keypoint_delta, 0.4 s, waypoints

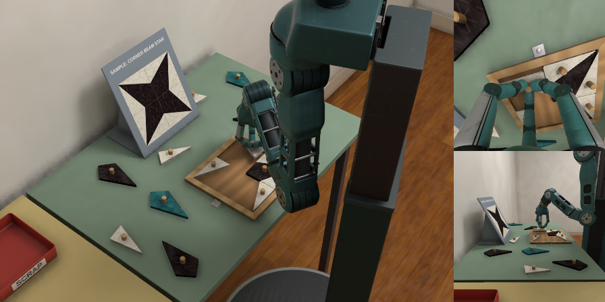R 71 1240 1320, 0 100 0, 7 0 -100, 7, tips 0 -13 151, 9 5 150, -10 6 150. Base. Camera 1290, 0 69 72, 100 0 0

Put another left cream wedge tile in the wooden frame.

R500504500500499495499499504t500516491i479489486m521488485 B500500500
